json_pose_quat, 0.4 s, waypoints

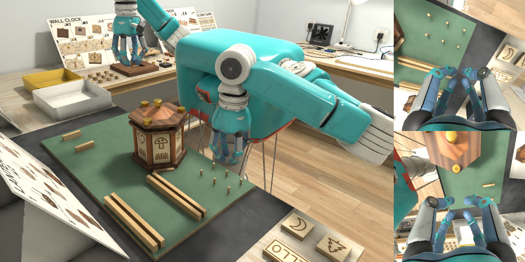R 379 -97 282, 0 0 -100, 59 -80 0, 28, tips 0 -21 123, 20 0 123, 0 20 123, -21 0 123. L 381 298 148, -1 0 -100, -92 40 1, 17, tips 0 15 123, 15 0 123, 0 -15 123, -15 0 123. Base. Camera 836 662 524, -61 -63 -48, -73 68 2
{"right": {"position": [0.379, -0.097, 0.282], "rotation": [0.001, -0.950, -0.313, 0.001], "gripper": 0.028, "thumb": [0.000, -0.021, 0.123], "index": [0.020, 0.000, 0.123], "middle": [0.000, 0.020, 0.123], "ring": [-0.021, 0.000, 0.123]}, "left": {"position": [0.381, 0.298, 0.148], "rotation": [0.003, 0.546, -0.838, -0.004], "gripper": 0.017, "thumb": [0.000, 0.015, 0.123], "index": [0.015, 0.000, 0.123], "middle": [0.000, -0.015, 0.123], "ring": [-0.015, 0.000, 0.123]}, "base": [0.000, 0.000, 0.000]}

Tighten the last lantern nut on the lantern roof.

{"right": {"position": [0.380, -0.101, 0.287], "rotation": [-0.002, -0.943, -0.333, 0.002], "ring": [-0.020, 0.000, 0.123]}, "left": {"position": [0.381, 0.298, 0.147], "thumb": [0.000, 0.016, 0.123], "middle": [0.000, -0.016, 0.123], "ring": [-0.016, 0.000, 0.123]}}
